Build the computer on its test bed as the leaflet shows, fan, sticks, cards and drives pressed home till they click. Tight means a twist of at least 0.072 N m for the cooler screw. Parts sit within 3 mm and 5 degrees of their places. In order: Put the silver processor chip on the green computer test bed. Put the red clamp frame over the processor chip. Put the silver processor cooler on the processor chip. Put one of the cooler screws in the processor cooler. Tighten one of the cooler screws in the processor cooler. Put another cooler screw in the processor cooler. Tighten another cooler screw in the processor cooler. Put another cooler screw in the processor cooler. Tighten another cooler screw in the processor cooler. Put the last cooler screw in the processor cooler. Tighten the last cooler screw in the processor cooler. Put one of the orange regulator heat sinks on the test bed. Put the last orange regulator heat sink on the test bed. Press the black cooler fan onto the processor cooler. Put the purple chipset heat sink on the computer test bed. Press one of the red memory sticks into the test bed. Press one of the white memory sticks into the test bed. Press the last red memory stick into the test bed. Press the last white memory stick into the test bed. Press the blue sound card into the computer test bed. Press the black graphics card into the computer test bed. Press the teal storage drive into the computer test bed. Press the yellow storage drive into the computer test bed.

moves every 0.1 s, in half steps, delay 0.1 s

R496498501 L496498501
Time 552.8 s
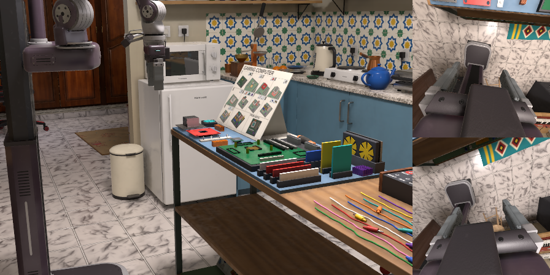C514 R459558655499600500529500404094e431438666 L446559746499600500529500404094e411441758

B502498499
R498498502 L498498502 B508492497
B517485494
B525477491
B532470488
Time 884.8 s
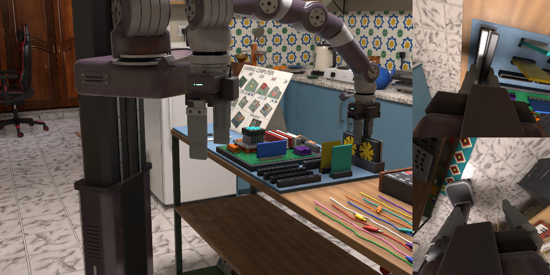C514 R503558462500600501463501407094e484442494 L626608659500600500408500460027e576505642

L498462498
L498446498
L494442501500498500500
L475444517500486500500
L452454534500470500500
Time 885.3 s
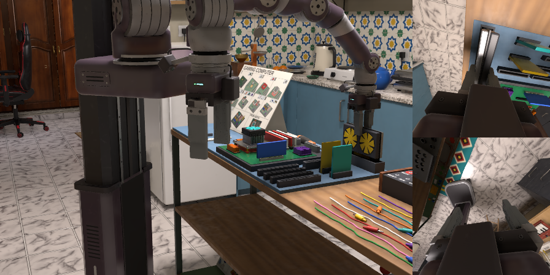C514 R503558462500600501463500407094e484442494 L626599659500600500408500460027e576495642

L430470549500456500500
L415484554500446500500
L406492552500442500500
L399494545500438500500
L395494536500436502500
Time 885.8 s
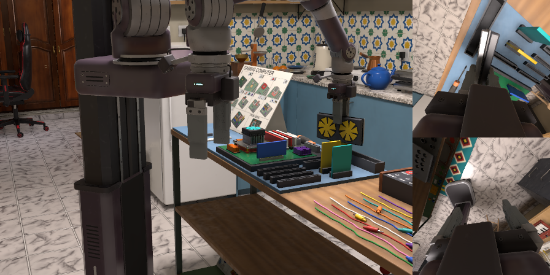C514 R503558462500600501463500407094e484442494 L608593671501600500432501426027e568481651

L395494527498436502500
L393494517498436500500
L392496510500438500500
L390496500500438502500
L390498490498438502500
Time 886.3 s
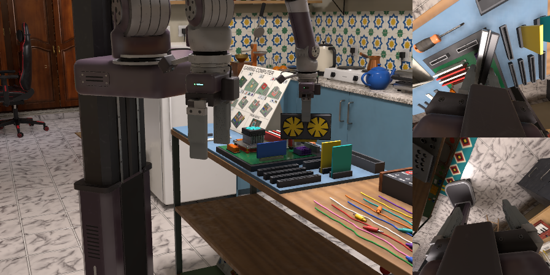C514 R503558462500600501463500407094e485442494 L581592678501600500485501401027e556471659

L392502481498442500500
L399510476500446500500
L426522478500460502500
L454530485498476502500
L480522492498488502500
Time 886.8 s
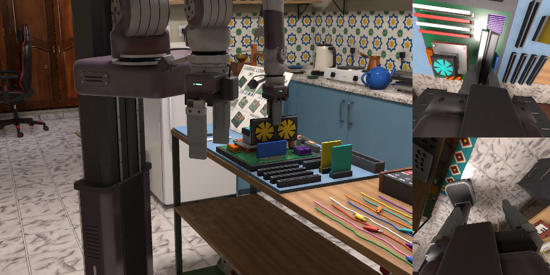C514 R503558462500600501463501407094e485442494 L555595674501600501535501406027e545468664

L493506497500496500500
L498496498
hold
hold
L502500498
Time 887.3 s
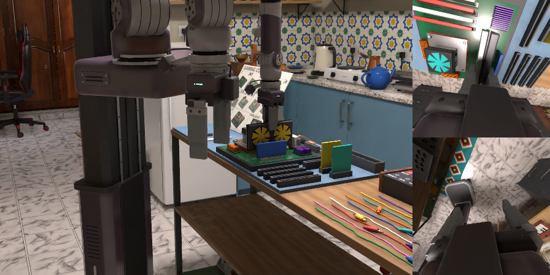C514 R503558462500600501463500407094e485442494 L552598674500600500539500408027e545471665

L504502497
L502502500
L500504500
Le508506509
L498502498
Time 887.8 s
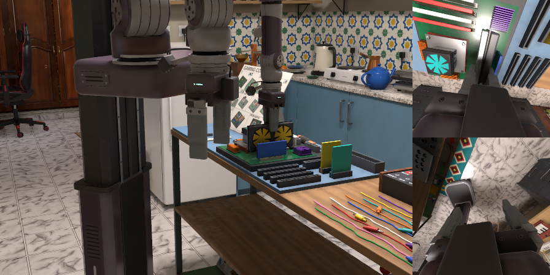C514 R503558462500600501463500407094e485442494 L553599673500600500539500408027e546472666

L498504498
L498506498
L500506498
hold
hold
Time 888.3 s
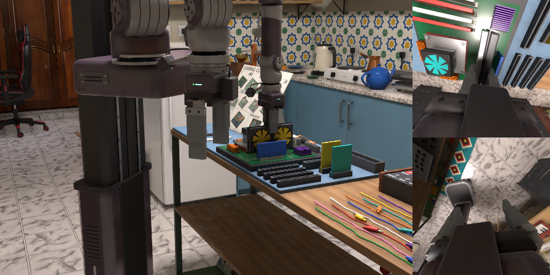C514 R503558462500600501463501407094e485442494 L553600674500600500539500408027e546473666

L500510498
L498518498
L498524500
L500526500
L500524500
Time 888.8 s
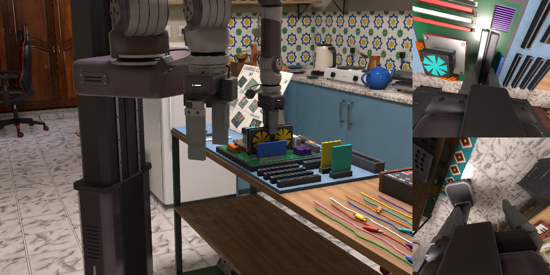C514 R502558461500600501463501407094e485442494 L553602674501600501539500408028e546474667

hold
L498516498
L498512498
L498506498
L498502498
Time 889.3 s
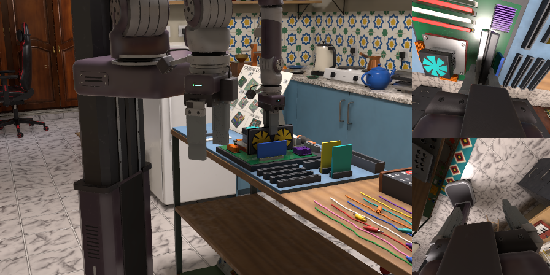C514 R503558462500600501463501407094e485442494 L553602674500600500539500408027e546475666

hold
hold
hold
L498496498
L498494498
hold
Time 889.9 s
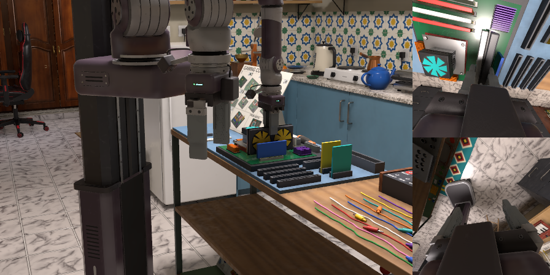C514 R503558462500600501463500407094e484442494 L553602674500600500539500408027e546474666

L498492498
hold
hold
L498494498500500500517
hold
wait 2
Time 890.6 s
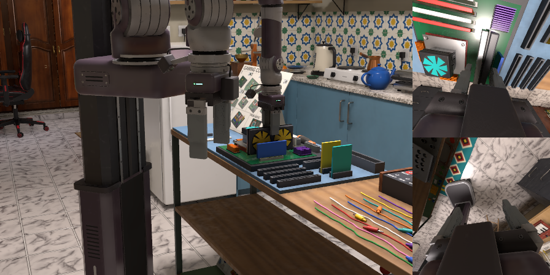C514 R503558462500600501463500407094e484442494 L553601674500600500539500408044e546474666

hold
hold
L500488500
L498472500
L498462498
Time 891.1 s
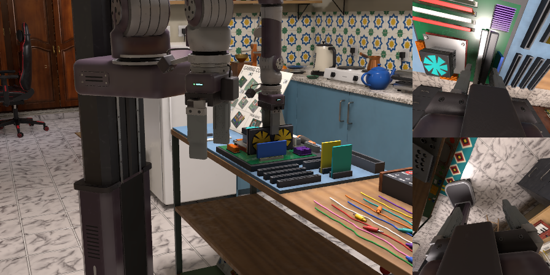C514 R503558462500600501463500407094e485442494 L553600674500600500539500408044e546473666

L501460494
L516462480
L538468466498500500479
L557480450
L569494439
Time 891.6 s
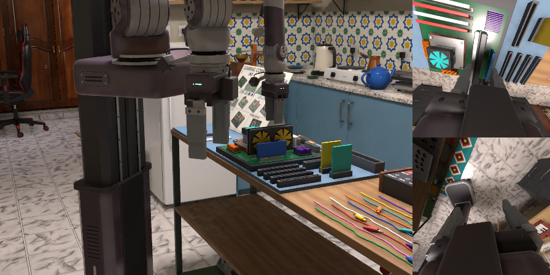C514 R503558462500600501463500407094e485442494 L557590670500600500539500408044e547464660

L576502434
L578506431
L576506432
L574504432
L574506432
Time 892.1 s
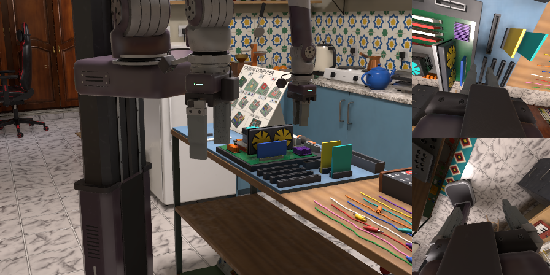C514 R503558462500600501463500407094e485442494 L576591653499600500539501408023e560465645

L576506434
L574506432
L570504435
L560504445
L547502460
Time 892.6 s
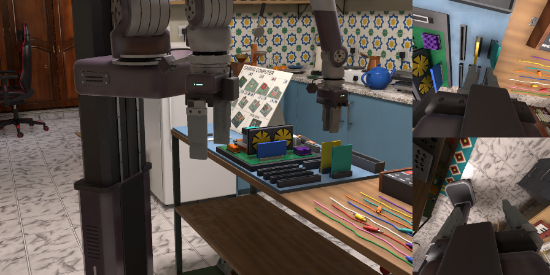C514 R503558462500600501463500407094e484442494 L596592635499600501539501408023e570470630

L524502479
L505500493
hold
L498498500
L498502500
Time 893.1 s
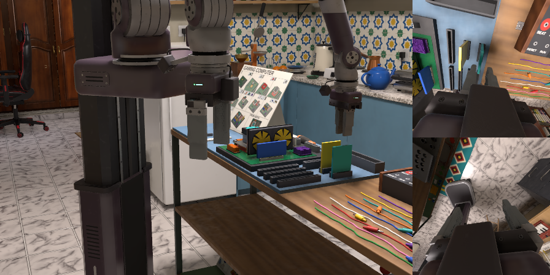C514 R503558462500600501463501407094e484442494 L602593630500600500539500408023e572472625

L498520502
L496538503
L496544503
L498542502
L498538500
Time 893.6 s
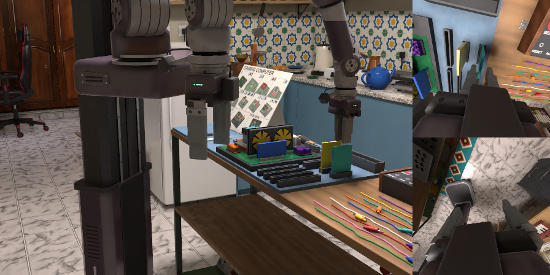C514 R503558462500600501463501407094e484442494 L602600630500600500539500408023e574478626

L498532500
L498520500
hold
hold
L498496500500500500477
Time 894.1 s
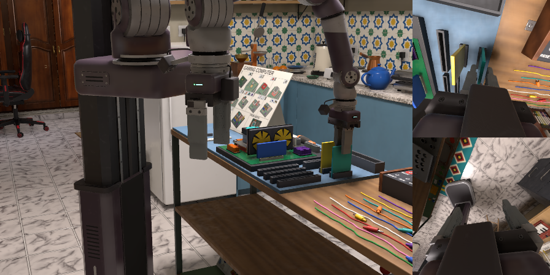C514 R503558462500600501463501407094e484442494 L602607630500600500539500408023e575485626

hold
L498498500
hold
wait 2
L498486500
L498474500
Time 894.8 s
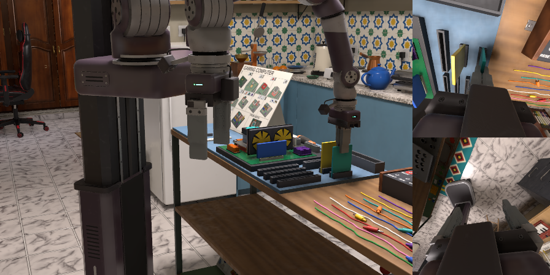C514 R503558462500600501463501407094e484442494 L602607630500600500539500408006e575485626

L498466500
L501460504500498500500
L517460521500488500500
L535462542500474500500
L552470563500460500500
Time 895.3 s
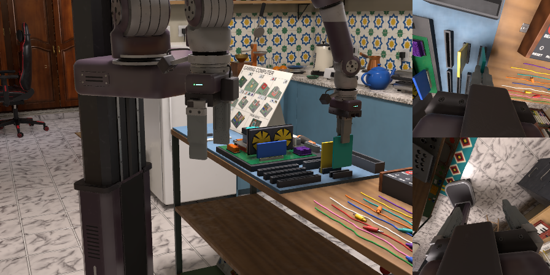C514 R503558462500600501463501407094e484442494 L604598632500600500543500410006e573478627

L557478580500450500500
L551484592500444500500
L542484598502438498500
L522486598502432498500
L501486596502430498500
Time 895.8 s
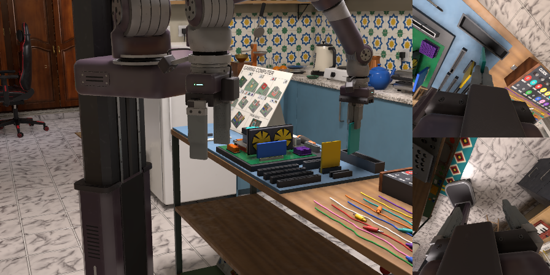C514 R503558462500600501463501407094e484442494 L618593653499600499579500439006e574483639

L476486593502430500500
L456488586502430500500
L439488580502434500500
L422490571500438500500
L411496563500442500500
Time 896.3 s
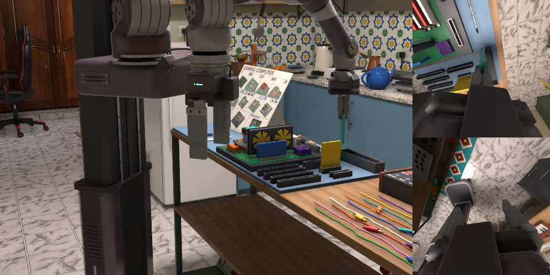C514 R503558462500600501462501407094e484442494 L611590677500600500600500499006e568483653

L411504553500450500500
L429516535500466502500
L453526520500480502500
L477518509502490500500
hold
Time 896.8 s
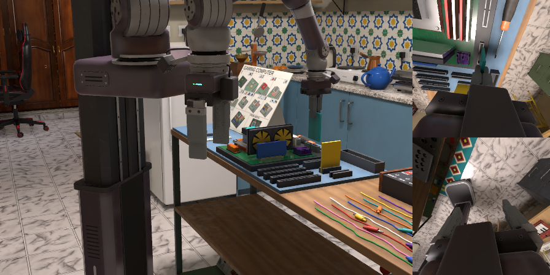C514 R503558462500600501463501407094e484442494 L592593690500600500593500538006e559481663

L500498498
hold
L498498498
L498502498
L498506498
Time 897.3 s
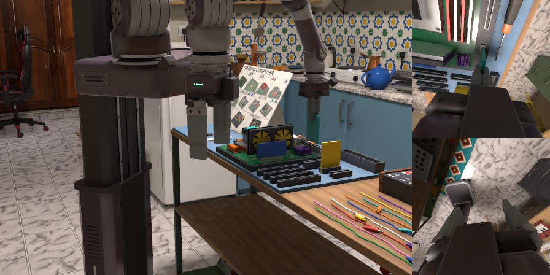C514 R503558462500600501463500407094e485442494 L592594690500600500592500539006e559481663

L498506498
L498506498
L498506498
L498506500
L498504500
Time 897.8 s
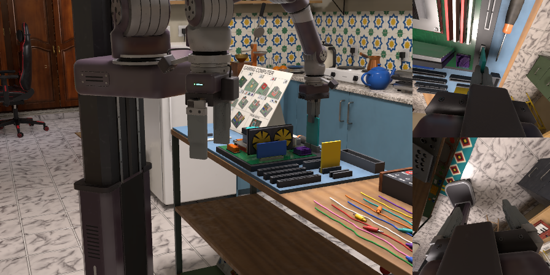C514 R503558462500600501463500407094e485442494 L592597690500600500592500539006e559483663

L498500500500500500500
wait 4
L498496498
hold
hold
L498504498
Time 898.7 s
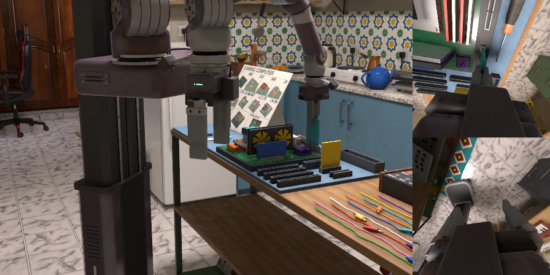C514 R503558462500600501463500407094e485442494 L592597690500600500592500539006e559484663

L498512498
L498516498
L498516498
L498516498
L498516498
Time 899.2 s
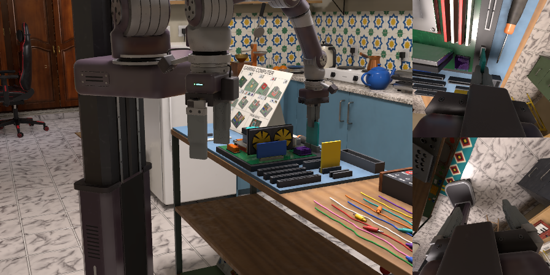C514 R503558462500600501463500407094e485442494 L592601690500600500592500539006e560487664

L498516500
L498520498
L498522498
L498520498
L498516498
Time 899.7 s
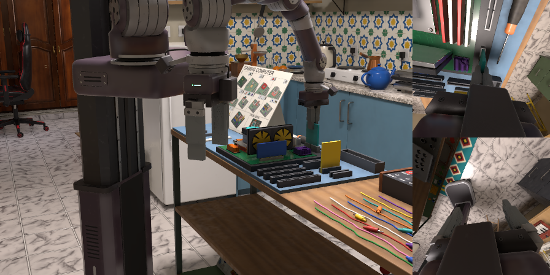C514 R502558461500600501463501407094e485442494 L592602690500600500592500539006e560489664

L498512498
L498506498
L498502498
hold
L498500498
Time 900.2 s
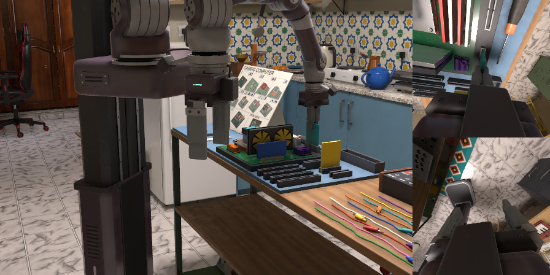C514 R503558462500600501463501407094e485442494 L592602690500600500592500539006e560488664

hold
hold
L498498498
L498494498
hold
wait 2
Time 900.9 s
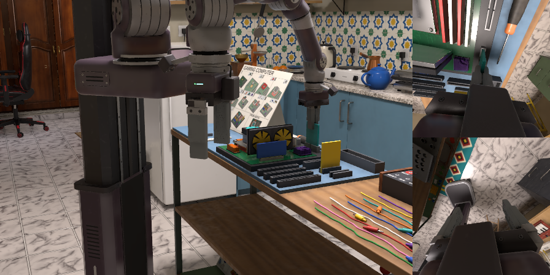C514 R503558462500600501463500407094e484442494 L592602690500600500592500539006e560488664

L498494498500500500514
hold
hold
hold
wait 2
L498488498
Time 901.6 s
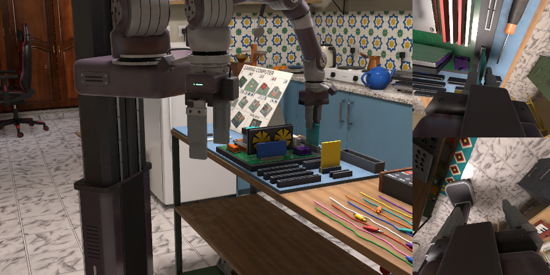C514 R503558462500600501463500407094e485442494 L592602690500600500592500539020e560488664

L498474498
L498466498
L497464495500504500500
L500464478500520500500
L504468458500540500503
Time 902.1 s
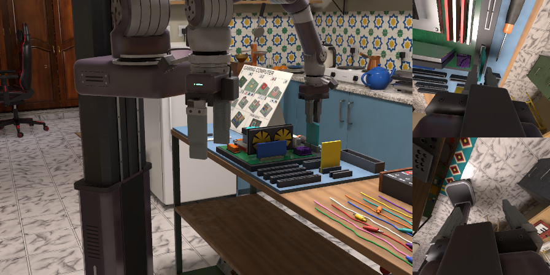C514 R503558462500600501463500407094e485442494 L592596690500600500592500538020e559482663

L507480442500554500500
L507490433500560500500
L507496431500562500500
L507500431500564500500
L507502431500564500500
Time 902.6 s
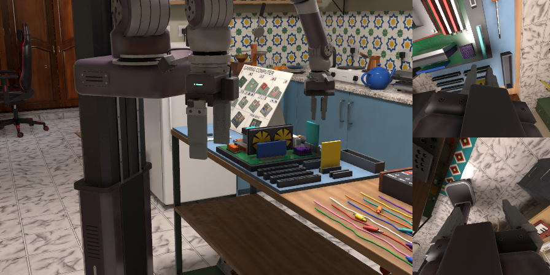C514 R503558462500600501463500407094e485442494 L593591675500600500600500491023e562474654

L507504431498564502500
L507502433498562502500
L507502431500562500500
L507502431500564498500
L507502433498562500500
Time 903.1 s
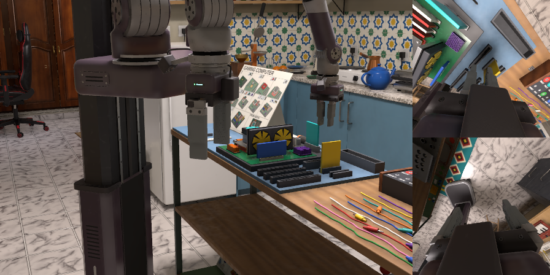C514 R503558462500600501463500407094e485442494 L596592657500600501577501436023e566472643

L504504438498556500500
L504502448500548500500
L502500469500530500500
hold
hold
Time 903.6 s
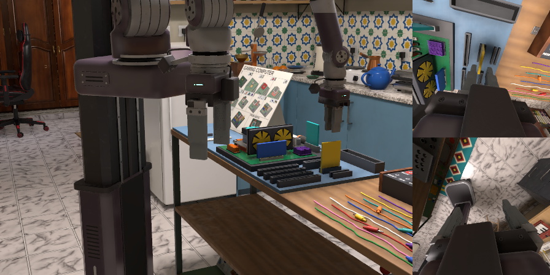C514 R503558462500600501463501407094e484442494 L597593642500600501540501408023e569472634

hold
hold
hold
hold
L498498502
hold
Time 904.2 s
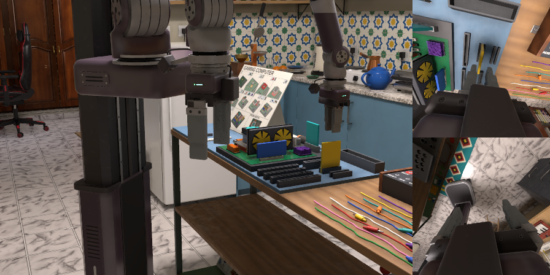C514 R503558462500600501463501407094e485442494 L597593642500600500540500408023e569472634

hold
hold
L496518501
L496538501
L496544501
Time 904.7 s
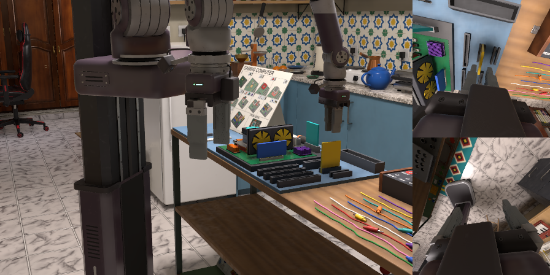C514 R503558462500600501462501407094e484442494 L597595642500600500540500408023e569473635

L498542500
L498538500500500498500
L496532501
L496518501
hold
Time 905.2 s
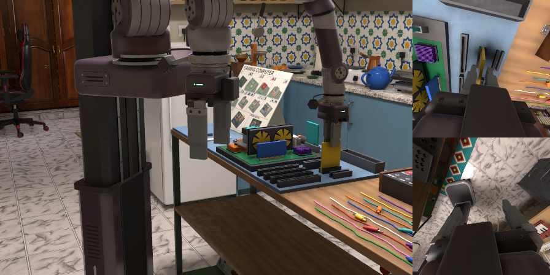C514 R503558462500600501463501407094e484442494 L597606643500600500540500408023e572483636

hold
L498498500500500500477
hold
hold
hold
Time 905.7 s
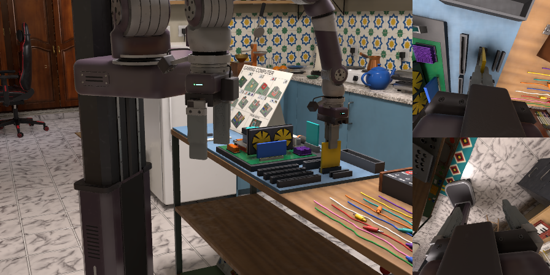C514 R503558462500600501463501407094e484442494 L597607643500600500540500408006e572484636

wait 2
L498486500
L498474500
L498466500
L500462502500498500500
L515458522500490500500
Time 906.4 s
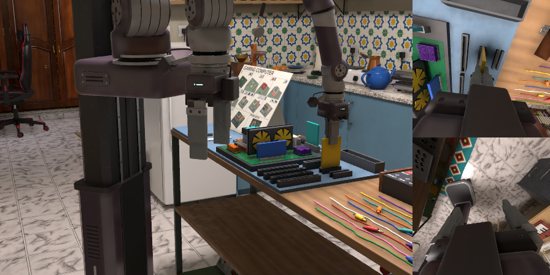C514 R503558462500600501463500407094e484442494 L597603643500600500540500408006e571480636

L528460547500478500500
L541470571500466500500
L546480589500456500500
L542486598500450500500
L533488602502448500500
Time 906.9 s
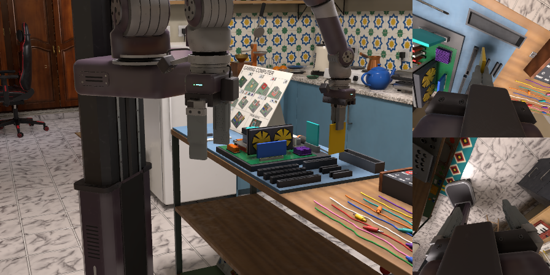C514 R503558462500600501463501407094e484442494 L606594657500600500560500420006e570478643

L519488604502444498500
L505488605502442498500
L488488604502440500500
L472488602502438500500
L454488597502438500500
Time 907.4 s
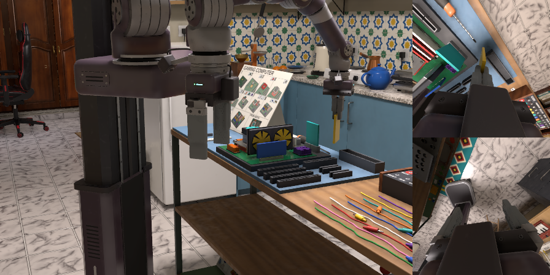C514 R503558462500600501463501407094e484442494 L610592684500600499592500461006e566487657

L443488589502442500500
L430488579502446500500
L421490573502448500500
L413496565500452500500
L413504554500456500500
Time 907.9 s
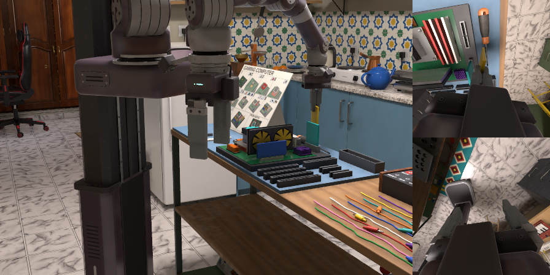C514 R503558462500600501463500407094e485442494 L595590708500600500599500514006e556488670

L432518538500468500500
L458526523502482500500
L481520508502492502500
L494506499
L498498498500500500500
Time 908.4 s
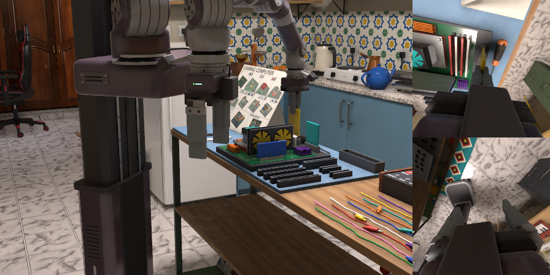C514 R503558462500600501463500407094e484442494 L580594718500600500592500539006e548490676

hold
hold
hold
hold
L499496496
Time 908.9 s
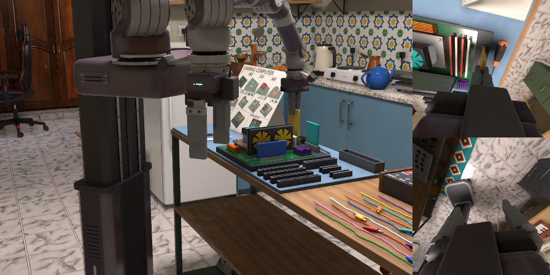C514 R503558462500600501463500407094e485442494 L580594718500600500592500539006e548490677

hold
hold
hold
L500502498
L500506498
L500506498
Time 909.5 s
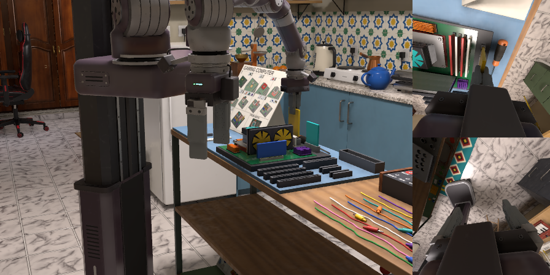C514 R503558462500600501463500407094e485442494 L580595717500600500592500539006e548490676

L500504498
L500506498
L498506498
L498504498
hold
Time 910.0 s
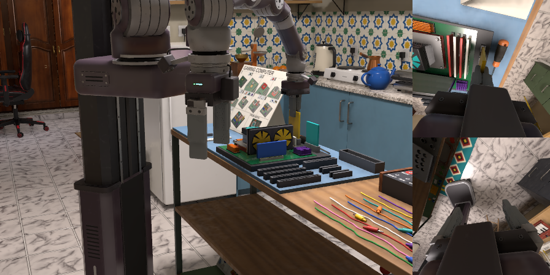C514 R503558462500600501463500407094e485442494 L580597717500600500592500539006e549492677

hold
hold
L498504498
L498512498
L498516498
L500516498
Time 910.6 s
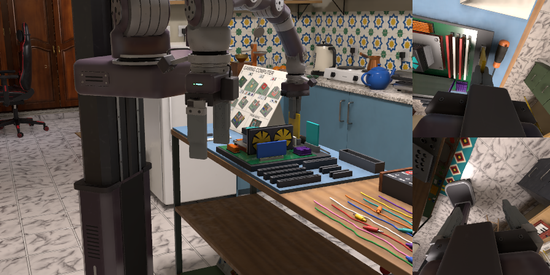C514 R503558462500600501463500407094e485442494 L580599717500600500592500539006e549494677

L500516498
L498516498
L498516498
L498520498
L500522498
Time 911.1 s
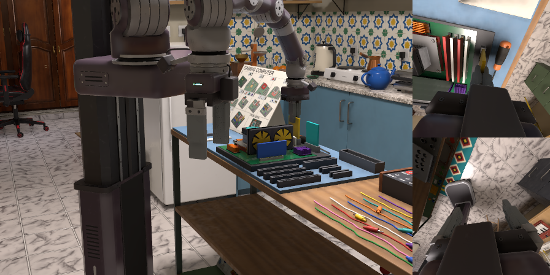C514 R503558462500600501463501407094e485442494 L580602717500600500592500539006e549498677

hold
L500516498
L498512498
L498506498
L498502498
